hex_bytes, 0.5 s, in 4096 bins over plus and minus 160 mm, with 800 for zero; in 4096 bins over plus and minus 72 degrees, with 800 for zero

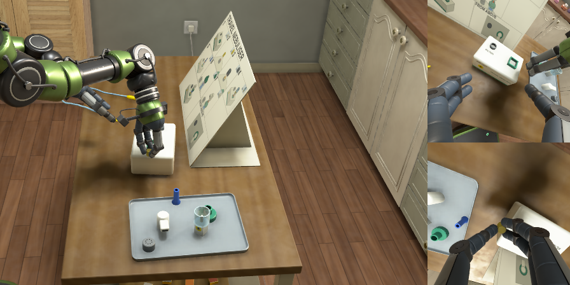R -112 871 1133, -1 100 0, -58 0 81, 5, tips 0 -10 145, 12 12 146, -12 13 147. L -238 829 1233, 70 71 0, 34 -34 -88, 90, tips 0 54 146, 12 -53 146, -12 -53 146. Base. Camera 980, 4 59 80, 100 -6 0

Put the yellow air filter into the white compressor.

3E6BA37D58067F6421FFF8008008008008008008008008008007FC7FF800800800498800800800800800800800800800800800800
